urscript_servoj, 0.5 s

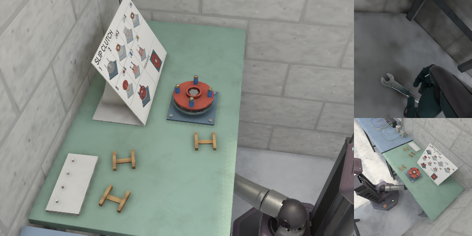R joints 29 97 22 52 82 -48 -53, 607 -287 15, 0 -5 -100, 16 -99 5, 13, tips 18 27 107, 17 66 108, 6 43 74, -10 40 66, -22 39 60. Torso joints 127. Base. Camera 360 815 1875, 12 -68 -73, -99 -17 0
servoj([0.5106, 1.6978, 0.3905, 0.9054, 1.4377, -0.8351, -0.9317])
rq_move(222)
set_thumb([0.018, 0.027, 0.107])
set_index([0.017, 0.066, 0.108])
set_middle([0.006, 0.043, 0.074])
set_ring([-0.010, 0.040, 0.066])
set_little([-0.022, 0.039, 0.060])
set_torso([0.127])
set_base([0.000, 0.000, 0.0000])

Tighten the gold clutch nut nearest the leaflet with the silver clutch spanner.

servoj([0.4988, 1.7291, 0.3821, 0.8702, 1.4290, -0.8358, -0.9234])
set_middle([0.007, 0.043, 0.074])
set_ring([-0.010, 0.040, 0.065])
set_little([-0.021, 0.039, 0.059])
